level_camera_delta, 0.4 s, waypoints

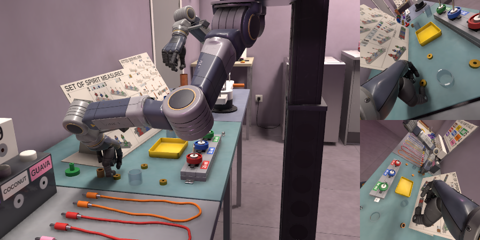R -13 188 1293, 3 100 -1, -45 0 -89, 17, tips 17 24 106, 17 70 107, 6 44 74, -10 40 66, -21 39 60. L -208 428 917, 10 99 -2, -16 0 -99, 18, tips 17 -24 107, 17 -70 108, 6 -43 74, -10 -40 66, -22 -39 60. Base. Camera 447, -1 28 96, 100 4 0

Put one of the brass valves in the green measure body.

R484446653502537502501t500500500i501500500m500500500r500499499l500500500 L500500500500500500499t500500500i500501500m500500500r500501501l500500500 B500500500
